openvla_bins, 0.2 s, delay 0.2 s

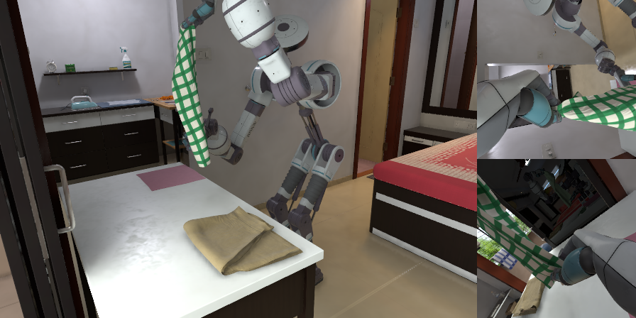R -158 -57 1377, 42 45 -79, -91 16 -39, 0, tips 21 49 154, 29 65 155, 5 61 154. L -181 -482 1193, -75 56 35, -21 31 -93, 0, tips 19 -48 154, 31 -63 155, 8 -62 155. Base. Camera 1394, -3 -95 -30

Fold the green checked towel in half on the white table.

124 125 129 132 127 130 0 128 128 128 128 128 128 128 128 128 129 129 125 130 120 122 0 128 128 128 128 128 128 128 128 128 128 128 128
